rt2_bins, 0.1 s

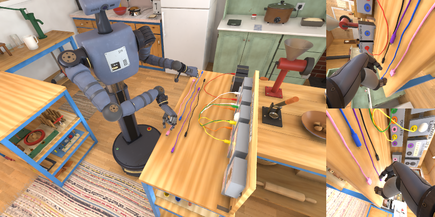R 464 66 910, 33 -60 -73, 87 48 0, 15, tips 15 26 124, 15 68 125, 7 44 74, -10 40 66, -22 39 59. L 190 555 911, -34 60 -73, -87 -49 0, 16, tips 15 -26 124, 15 -69 126, 6 -44 74, -10 -40 66, -22 -39 60. Base. Camera 978 -298 1691, -59 39 -70, 61 79 -7

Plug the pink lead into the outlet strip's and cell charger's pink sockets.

0 128 128 121 119 123 128 214 128 128 128 128 128 128 128 128 128 128 128 128 128 128 128 128 128 121 137 133 128 213 128 128 128 128 128 128 128 128 128 128 128 128 128 128 128 128 128 128
